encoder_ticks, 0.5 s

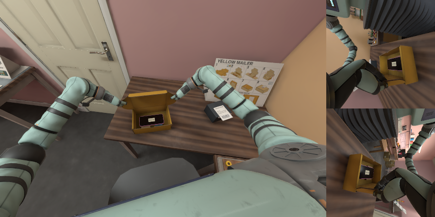R joints 32 46 -22 94 121 -90 -80, 480 -188 978, 48 30 -82, -54 84 0, 0, tips 13 31 103, 18 40 104, 4 48 105. L joints 45 36 -32 83 121 -92 -83, 505 102 977, 42 -37 -83, 67 74 0, 0, tips 13 -31 103, 17 -40 104, 4 -47 105. Torso joints 334. Base. Head -14 52. Camera 90 -19 1454, 56 -15 -82, -24 -97 1
2413,2569,1795,3119,3423,1028,1137,0,13,31,103,18,40,104,4,48,105,2557,2459,1684,2989,3429,1003,1102,0,13,-31,103,17,-40,104,4,-47,105,334,0,0,2048,1889,2640

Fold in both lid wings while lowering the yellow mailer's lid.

2271,2466,1792,3407,2822,1211,1637,0,17,54,93,16,27,96,4,41,101,2401,2410,1671,3308,2838,1249,1602,0,16,-54,92,16,-27,96,4,-39,101,334,0,0,2048,1890,2640
